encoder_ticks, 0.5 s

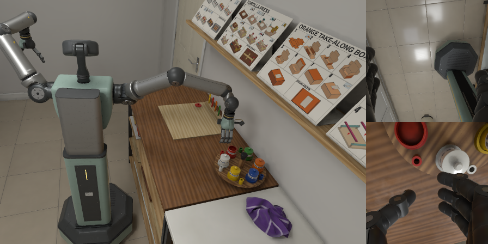R joints 34 139 -103 64 -57 54 -148, -171 -792 179, -8 0 -100, -99 7 7, 29, tips 0 -24 145, 23 22 147, 0 22 146, -23 23 146. L joints -18 147 21 87 -84 53 -159, 488 412 320, 0 0 -100, 0 -100 0, 126, tips 0 76 145, 23 -74 147, 0 -74 147, -23 -74 147. Torso joints 684. Base. Camera -1278 -278 1104, 79 -18 -58, -14 -98 12
2437,3630,880,2779,1398,2662,361,29,0,-24,145,23,22,147,0,22,146,-23,23,146,1841,3720,2289,3041,1096,2654,241,126,0,76,145,23,-74,147,0,-74,147,-23,-74,147,684,0,0,2048

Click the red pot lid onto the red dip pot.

2396,3646,1016,2919,1420,2587,396,26,0,-24,145,23,21,147,0,21,146,-23,22,146,1841,3720,2289,3041,1096,2654,241,126,0,76,145,23,-74,147,0,-74,147,-23,-74,147,684,0,0,2048
